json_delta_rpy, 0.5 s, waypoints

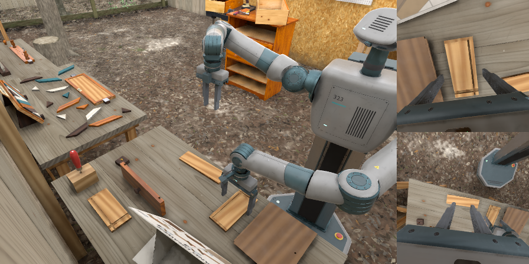R 341 -496 326, 0 0 -100, 0 100 0, 45. L 512 -229 47, 0 0 -100, -12 -99 0, 120. Base. Camera 1099 53 911, -61 -50 -62, -63 77 0

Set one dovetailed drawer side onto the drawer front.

{"right": {"position": {"x": 0.2, "y": 0.6, "z": -0.3}}, "left": {"position": {"x": 1.8, "y": -1.8, "z": -33.0}}}
